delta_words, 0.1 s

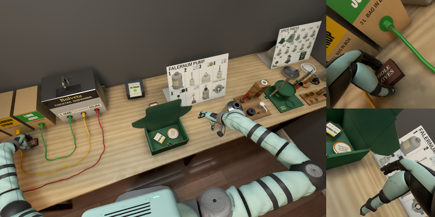R 274 774 372, 0 100 0, -64 0 77, 81, tips 13 -11 103, 18 89 104, 3 89 105. L -722 905 284, -1 100 0, 43 1 -91, 43, tips 13 -9 105, 18 -65 106, 3 -66 106. Base. Camera 1797, 4 86 51, 100 -5 0

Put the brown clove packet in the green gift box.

R right 0t500500501i500499500m500500500 L up 1 close 18t502478496i500511497m500507498 B500500500
